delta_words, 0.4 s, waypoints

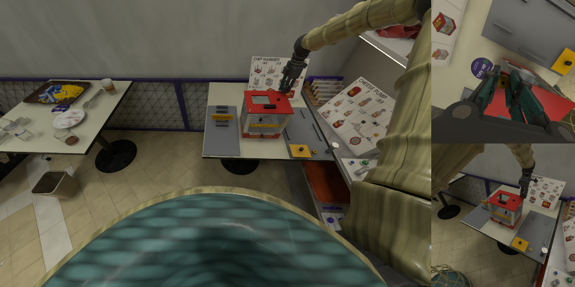R 412 510 770, -1 100 1, 12 1 -99, 21. Base. Camera 766, 0 81 58, 100 0 0

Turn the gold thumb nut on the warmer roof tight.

R down 1 tipnear 1 cw 51 close 6 B500500500
